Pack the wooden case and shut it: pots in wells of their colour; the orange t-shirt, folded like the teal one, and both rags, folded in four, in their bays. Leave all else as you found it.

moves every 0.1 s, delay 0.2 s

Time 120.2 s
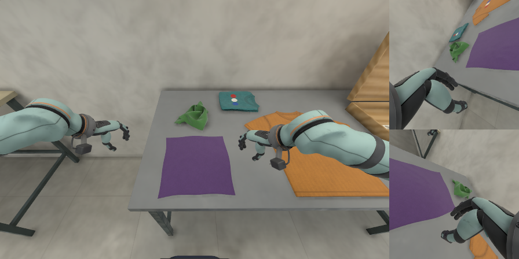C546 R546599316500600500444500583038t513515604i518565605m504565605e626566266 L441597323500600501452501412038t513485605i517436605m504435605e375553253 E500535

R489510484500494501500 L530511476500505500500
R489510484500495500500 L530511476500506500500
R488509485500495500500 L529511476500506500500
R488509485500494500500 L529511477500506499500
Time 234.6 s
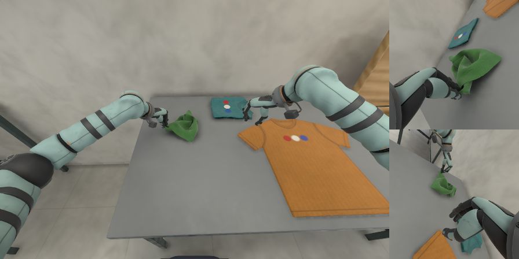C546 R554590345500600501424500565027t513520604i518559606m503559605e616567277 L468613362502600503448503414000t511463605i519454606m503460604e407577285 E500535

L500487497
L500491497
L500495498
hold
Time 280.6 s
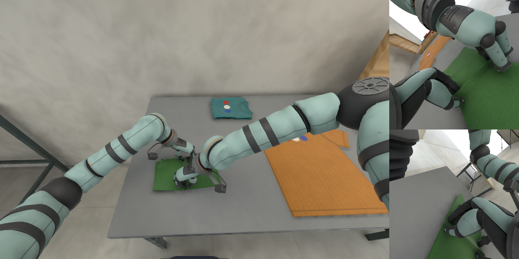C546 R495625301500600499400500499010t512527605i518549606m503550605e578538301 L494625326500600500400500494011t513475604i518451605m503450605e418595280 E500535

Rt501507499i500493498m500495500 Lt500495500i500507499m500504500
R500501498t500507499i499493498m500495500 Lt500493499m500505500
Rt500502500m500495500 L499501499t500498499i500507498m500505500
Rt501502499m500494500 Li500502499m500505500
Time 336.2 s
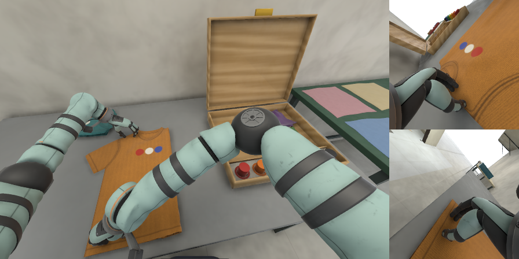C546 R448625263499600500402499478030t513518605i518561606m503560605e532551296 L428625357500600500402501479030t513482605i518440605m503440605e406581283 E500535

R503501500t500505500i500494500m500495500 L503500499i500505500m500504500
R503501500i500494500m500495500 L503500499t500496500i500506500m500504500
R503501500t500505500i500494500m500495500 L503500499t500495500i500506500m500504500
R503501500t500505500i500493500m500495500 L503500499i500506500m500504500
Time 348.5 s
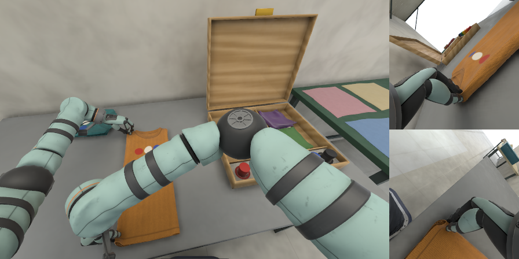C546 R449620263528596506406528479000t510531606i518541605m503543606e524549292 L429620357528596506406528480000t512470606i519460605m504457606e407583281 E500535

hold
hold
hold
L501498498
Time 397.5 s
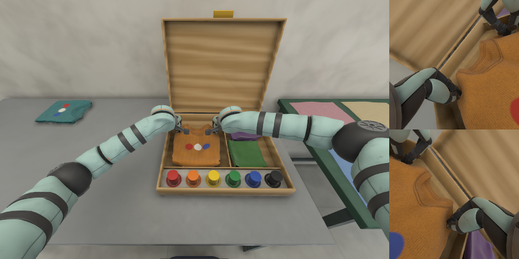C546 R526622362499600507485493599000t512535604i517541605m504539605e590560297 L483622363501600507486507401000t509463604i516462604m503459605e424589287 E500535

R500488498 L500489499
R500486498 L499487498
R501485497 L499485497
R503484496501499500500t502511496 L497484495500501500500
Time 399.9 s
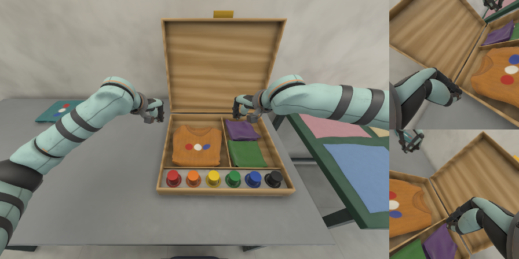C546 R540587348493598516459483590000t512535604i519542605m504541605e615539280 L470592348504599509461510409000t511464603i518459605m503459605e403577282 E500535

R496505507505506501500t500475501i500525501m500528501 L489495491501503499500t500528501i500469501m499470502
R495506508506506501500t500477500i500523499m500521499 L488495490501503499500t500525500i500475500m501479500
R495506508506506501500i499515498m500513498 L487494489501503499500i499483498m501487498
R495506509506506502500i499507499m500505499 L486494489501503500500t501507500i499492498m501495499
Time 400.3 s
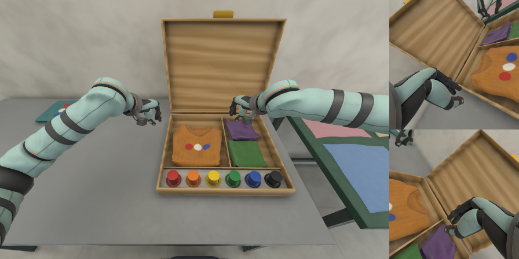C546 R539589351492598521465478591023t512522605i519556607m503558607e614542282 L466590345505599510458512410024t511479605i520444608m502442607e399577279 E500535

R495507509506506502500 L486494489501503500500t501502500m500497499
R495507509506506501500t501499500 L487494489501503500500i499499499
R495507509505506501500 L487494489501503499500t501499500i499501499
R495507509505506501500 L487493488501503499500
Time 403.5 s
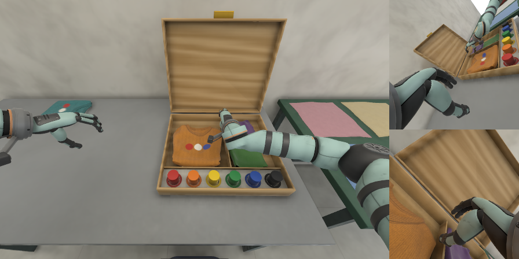C546 R532612367500585553500447585050t513508604i518571606m503570605e598571291 L428578315517597520436526427053t513494604i518428605m503428605e372571232 E500535

hold
hold
L502498499
hold
R501499500
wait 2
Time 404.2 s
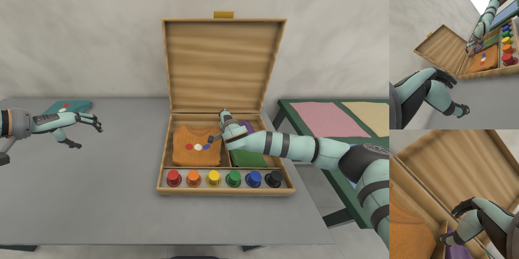C546 R532612367499585553500447585050t513508604i518571606m503570605e598572290 L428578314517597520436526427053t513494604i518428605m503428605e372571232 E500535

R501499498
R501501498
R501503499e497499502
R501505499
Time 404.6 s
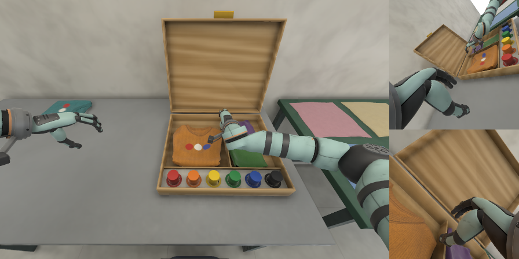C546 R532612367499585553500447585050t513508604i518571606m503570605e598572290 L428578314517597520436526427053t513494604i518428605m503428605e372571232 E500535

R501505499500501499500
R501505499
R501505499
R500505498
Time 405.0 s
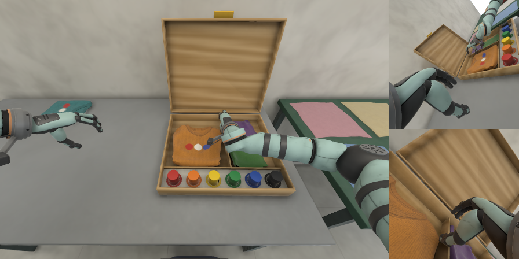C546 R532615367501585553500447585050t513508604i518571606m503570605e597572291 L428578314517597520436526427053t513494604i518428605m503428605e372571232 E500535

R500504498
R500503499
R498502499
R497502499
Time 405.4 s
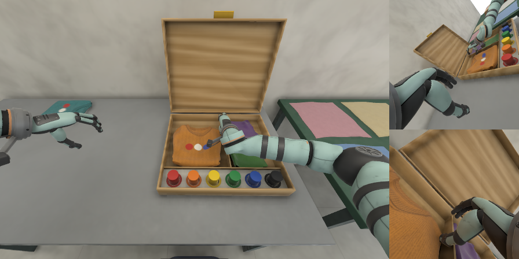C546 R532618367501585553500447585050t513508604i518571606m503570605e597574290 L428578314517597520436526427053t513494604i518428605m503428605e372571232 E500535

R496501500
R495499500
R495499499
R494499499
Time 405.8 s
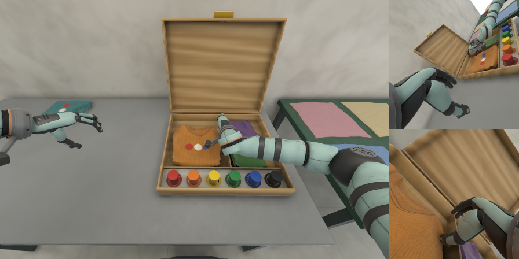C546 R530619367501585553500447585050t512509604i518571606m503570605e595575291 L428578314517597520436526427053t513494604i518428605m503428605e372571232 E500535

R494499499
R495498500
R495498500t500498501
R495498499
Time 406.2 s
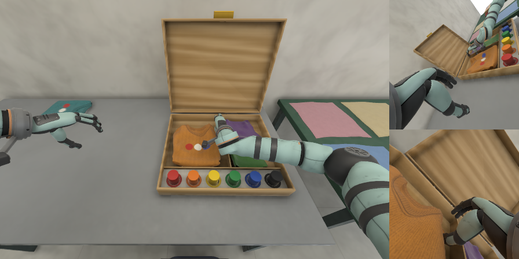C546 R527619367501585553500447585049t512509604i518571606m503570605e593576292 L428578314517597520436526427053t513494604i518428605m503428605e372571232 E500535

R496498499t501498501
R498499499
R499499499
L501499499
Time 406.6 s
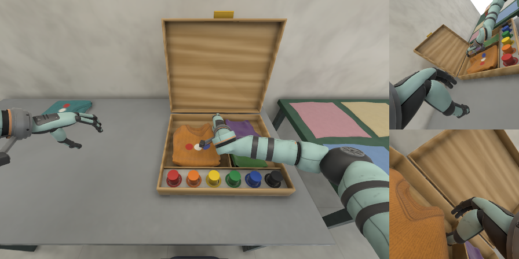C546 R525619367501585553500447585050t512508605i518571606m503570605e591577292 L428578314517597520436526427053t513494604i518428605m503428605e372571232 E500535

hold
Rt501498499
Rt502498499
hold
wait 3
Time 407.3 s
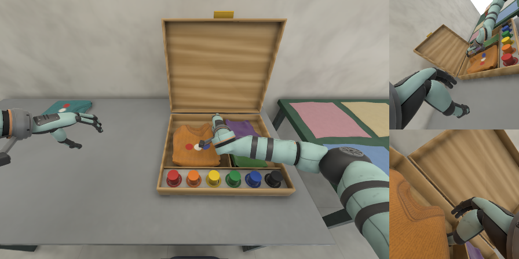C546 R525619367501585553500447585050t513508605i518571606m503570605e591577292 L428578314517597520436526427053t513494604i518428605m503428605e372571232 E500535

hold
hold
Rt500499500
hold
hold
hold
hold
hold
hold
Rt500499501
hold
hold
hold
hold
hold
Rt500498499
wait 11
Rt499499501
hold
Rt500501501i500499500m500499500
R502498499t500507500i500494500m500495500
R502496500t500509499i500490500e501494502
R502494500500499500500t500509499i500496500m500495500
R502493499t500504500i500495500m500495500
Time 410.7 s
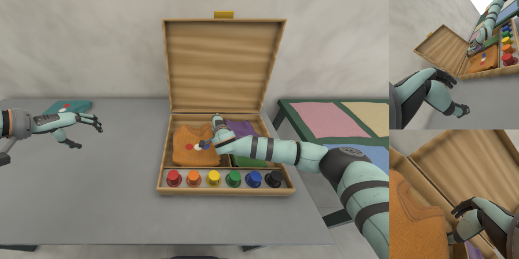C546 R525618367501585553500447585047t513509605i518569606m503569605e591577292 L428578314517597520436526427053t513494604i518428605m503428605e372571232 E500535

R503491498t500502500m500495500
R504489499500500501500t500501500i500496500m500499500
R504487499t500499500i500498500m500499500
R505486498t500501500i500500499m500499500
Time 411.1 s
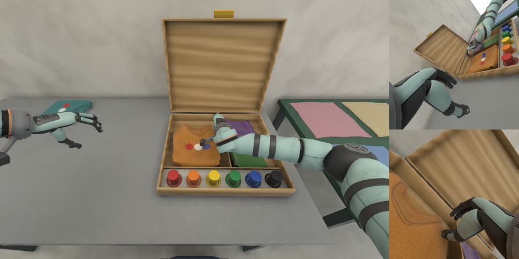C546 R525616367500585553499447585034t513517605i518563606m503564605e592574292 L428578314517597520436526427053t513494604i518428605m503428605e372571232 E500535

R506485497
R506483496
R507482496
R508481495i500500501e509487499
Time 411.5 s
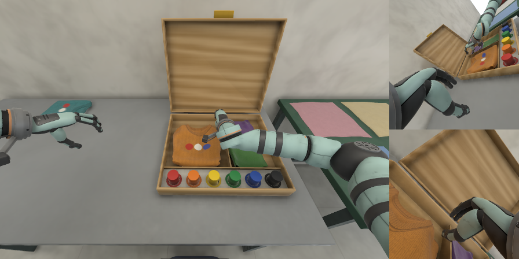C546 R527610367500585553500447585031t513518605i518561605m503561605e595571292 L428578314517597520436526427053t513494604i518428605m503428605e372571232 E500535

R510479494500499500500
R513477493501499500500
R514475491501499500500
R515475490501499500500
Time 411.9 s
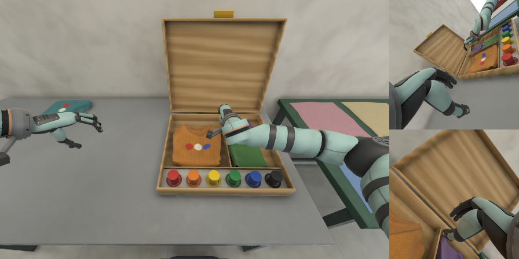C546 R531602365499585553499447585031t513518605i518561605m503561605e599566291 L428578314517597520436526427053t513494604i518428605m503428605e372571232 E500535

R515474490501499500500
R515474490501499500500e515482491
R514476491501499500500e514482491
R513478492501499500500e513485491
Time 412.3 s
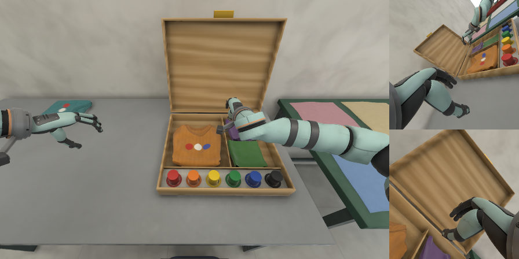C546 R537592361498584554498446584030t513518605i518561606m503561605e607560288 L428578314517597520436526428053t513494604i518428605m503428605e371571232 E500535

R510481493501499500500
R508485494
R505491496
R502496498
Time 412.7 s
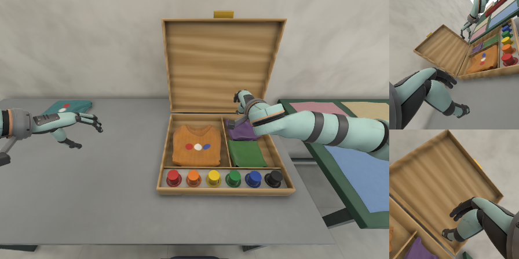C546 R542583359498583556497444583030t513518605i518561606m503561605e613553284 L428578314517597520436526427053t513494604i518428605m503428605e371571232 E500535

R501498499
hold
hold
R501495500500500502500
R502490502500500504500
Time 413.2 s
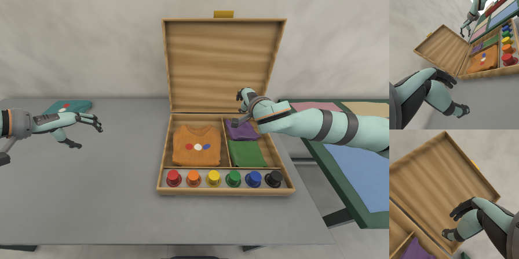C546 R543580358497583556496444583030t513518605i518561606m503561605e614552283 L428578314517597520436526427053t513494604i518428605m503428605e372571232 E500535

R503485504499501507500
R503481506499502511500
R503477507499503514500
R504475507499503515500
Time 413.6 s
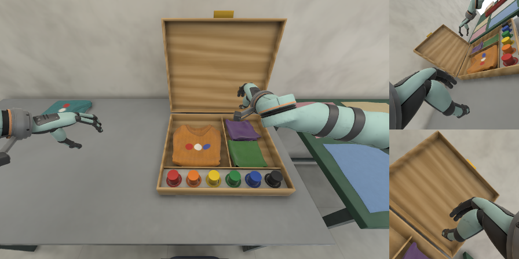C546 R544576359491583555502445584030t513518605i518561606m503561605e615551282 L428578314517597520436526427053t513494604i518428605m503428605e371571232 E500535

R504475508499503515500e502491498
R504475508499503515500
R504474508499502515500
R504474508499502515500
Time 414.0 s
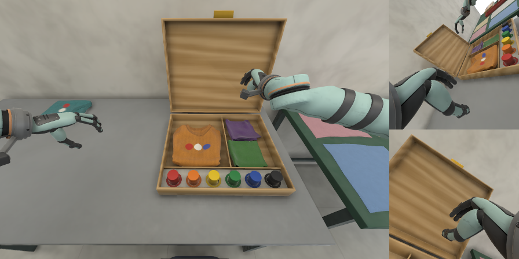C546 R544565363475581554518449584030t513518605i518561606m503561605e616547281 L428578314517597520436526427053t513494604i518428605m503428605e371571232 E500535

R504474508499503515500
R504475508499503515500
R503475507499503515500
R503474507499503515500
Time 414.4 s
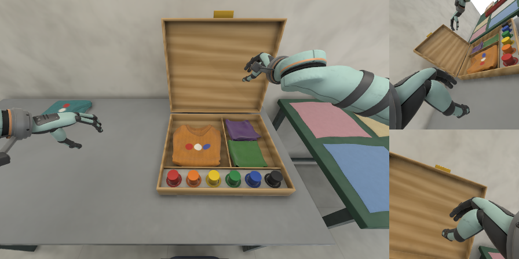C546 R545554367459574553532457585030t513518605i518561606m503561605e616545280 L428578314517597520436526427053t513494604i518428605m503428605e371571232 E500535

R504475508499502515500
R504475508499503515500
R503475508499503515500e495493504
R503474508499503515500
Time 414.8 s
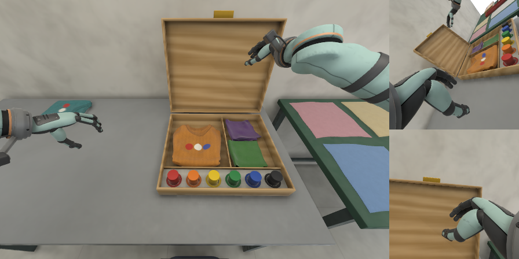C546 R546543371445564553544469584030t513518605i518561606m503561605e615543281 L428578314517597520436526427053t513494604i518428605m503428605e371571232 E500535

R503474508499503515500
R503475507499502514500
R503476507499502515500
R503475508499503515500
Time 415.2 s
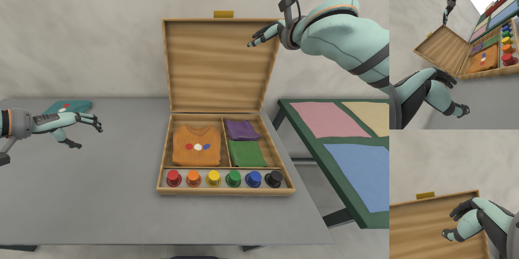C546 R547532375434552554553482583030t513518605i518561606m503561605e613540282 L428578314517597520436526427053t513494604i518428605m503428605e371571232 E500535

R503476509499503515500
R503478510499503515500
R502482514499503512500
R500486519499502508500
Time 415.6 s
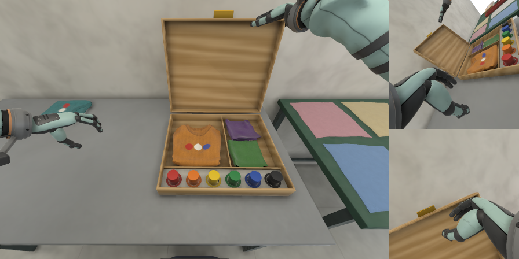C546 R548522380425537556559497581030t513518605i518561606m503561605e610539285 L428578314517597520436526427053t513494604i518428605m503428605e371571232 E500535

R499491524
R499495528
R499497531
R498498532
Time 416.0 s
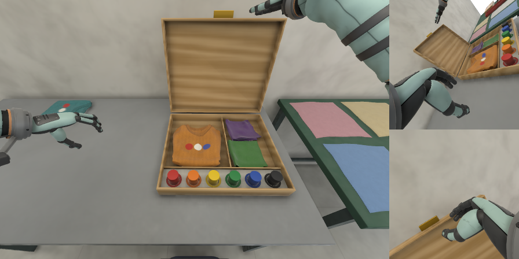C546 R547517390423530556560505580030t513518605i518561606m503561605e603538290 L428578314517597520436526427053t513494604i518428605m503428605e371571232 E500535

R498498530
R499499528500501499500
R499499523
R499499517
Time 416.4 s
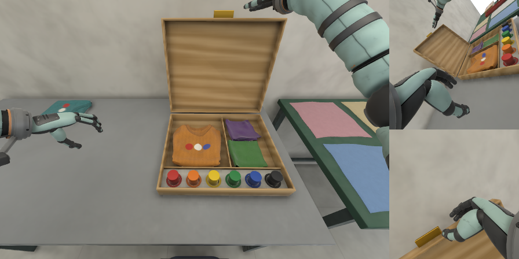C546 R546516404423530556560505580030t513518605i518561606m503561605e589536296 L428578314517597520436526427053t513494604i518428605m503428605e371571232 E500535

R500499509
R501499502
hold
hold
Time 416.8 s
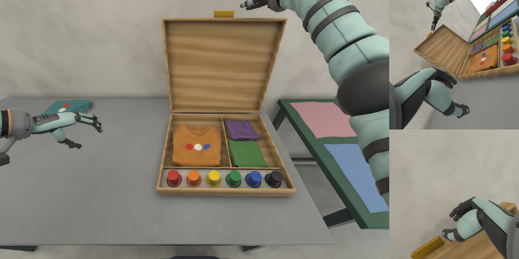C546 R546516411423531556561505579030t513518605i518561606m503561605e575531299 L428578314517597520436526427053t513494604i518428605m503428605e372571232 E500535

hold
hold
R501500496
hold
R501499496
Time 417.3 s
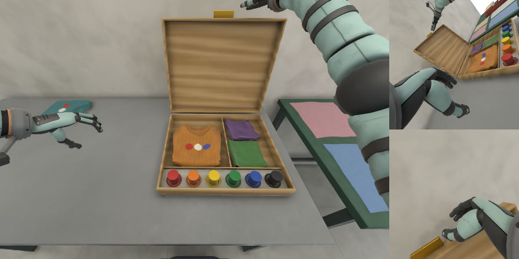C546 R546516411424531557561505579030t513518605i518561606m503561605e574531299 L428578314517597520436526427053t513494604i518428605m503428605e372571232 E500535

hold
hold
R498500498
R494502498
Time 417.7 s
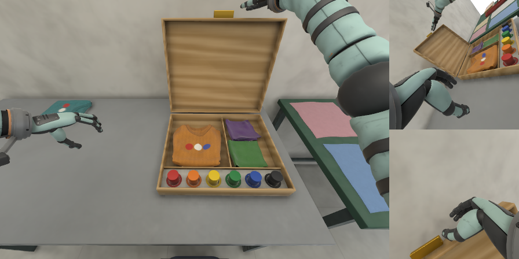C546 R545517411424531557561505579030t513518605i518561606m503561605e576532299 L428578314517597520436526427053t513494604i518428605m503428605e372571232 E500535

R491503498
R489504498
R488505498
R488506498
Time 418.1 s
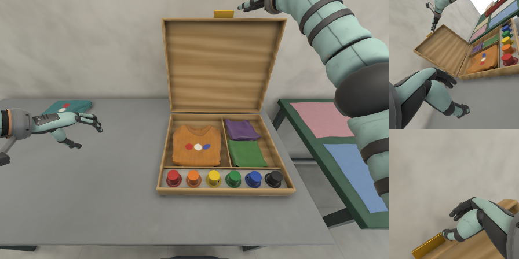C546 R543518411424531557561505579030t513518605i518561606m503561605e575532300 L428578314517597520436526427053t513494604i518428605m503428605e372571232 E500535

R489505498
R489503497
R491502497
R492501497
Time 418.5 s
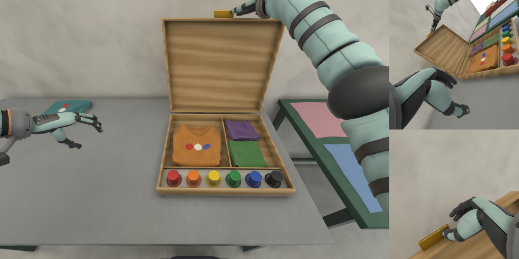C546 R537521411424531557561505579030t513518605i518561606m503561605e573534300 L428578314517597520436526427053t513494604i518428605m503428605e372571232 E500535

R494500497
R497499497
R499499498
hold
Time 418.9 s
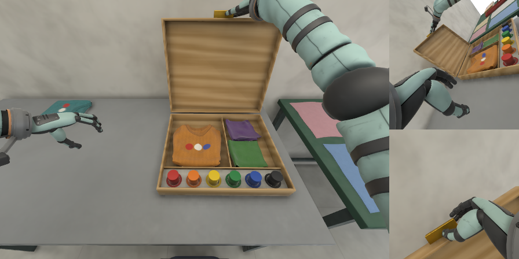C546 R533522411424531557561505579030t513518605i518561606m503561605e572534301 L428578314517597520436526427053t513494604i518428605m503428605e372571232 E500535

hold
hold
R498499497t500501500i500498500
R494499496t500505499i500495499m500499500
R493498497t500502500i500497500m500498500
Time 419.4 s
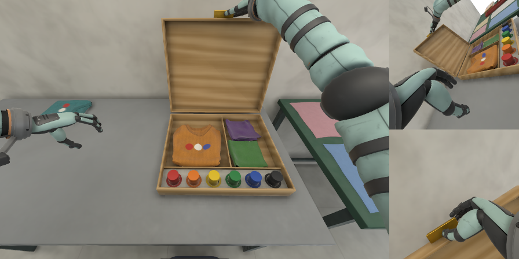C546 R533522411424531557561505579030t513518605i518561606m503561605e571534301 L428578314517597520436526427053t513494604i518428605m503428605e372571232 E500535

R495498497t500502500i500498500m500499500
R498498495501499499500t500505499i500496499m500498499
R500497492t500501500i500499500m500499500
R501496489501499499500t500504499i500497499m500498500e512499499
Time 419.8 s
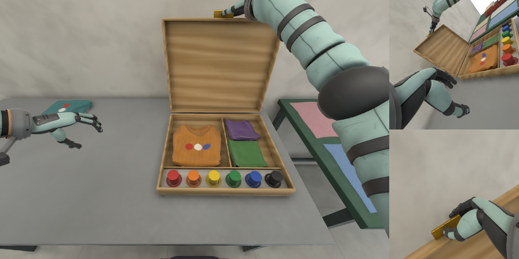C546 R530522411424531557561505579025t513521604i518558605m503560605e570534301 L428578314517597520436526427053t513494604i518428605m503428605e372571232 E500535

R502496486501499498500t501506499i499495499m500497500
R502496483501498497500t500498500i500501500m500499500
R501496482502498497500t500497501
R501496480502498497500
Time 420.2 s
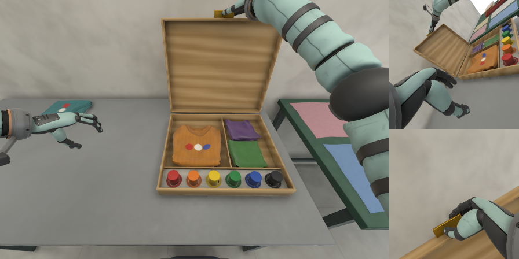C546 R529521408424532556560502580019t513525604i518555605m503558605e576535300 L428578314517597520436526427053t513494604i518428605m503428605e372571232 E500535

R502496479502497496500i500502500
R502495478502497496500t500499500
R501496478502497496500m500499500
R501496477503497496500i500499500
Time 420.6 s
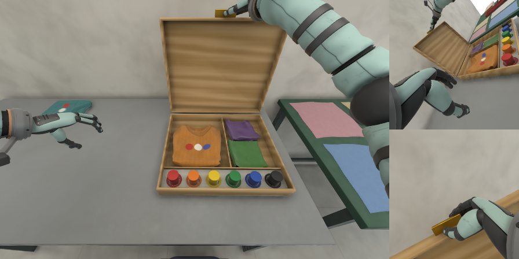C546 R530520400424535555557496582024t513522604i518558605m503558605e585536298 L428578314517597520436526427053t513494604i518428605m503428605e372571232 E500535

R501497477503497496500
R501498477503497496500
R502498476503497496500m500498500
R502499475504497496500e518501490
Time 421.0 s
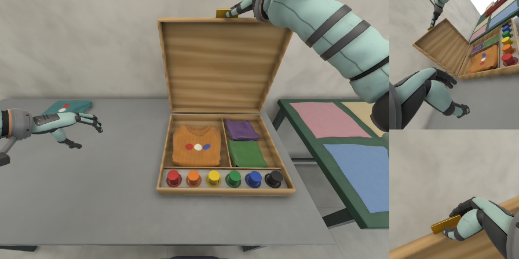C546 R530519390424537554554489584024t513521604i518558605m503558605e594537295 L428578314517597520436526427053t513494604i518428605m503428605e372571232 E500535

R501499475505496497500e517500490
R501501474506496498500
R501502472506495499500
R501503471507494499500
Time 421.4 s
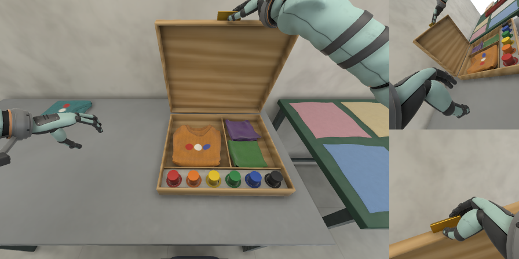C546 R530519380424538553549480585023t513521604i518557605m503557606e602538291 L428578314517597520436526428053t513494604i518428605m503428605e372571232 E500535

R501504470508494498500
R501506468509494498500
R501508466510494499500m500500499
R502510465511493498500m500501500
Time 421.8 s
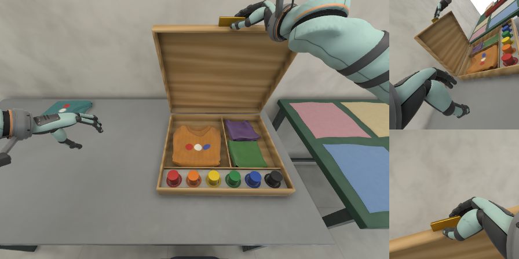C546 R530521369421534551543471586023t513521604i518557605m503557605e611542285 L428578314517597520436526428053t513494604i518428605m503428605e372571232 E500535

R501511465511492497500m500501500e518514481
R501513465511492497500e517514480
R501514464512493497500e517519479
R501516464512492496500
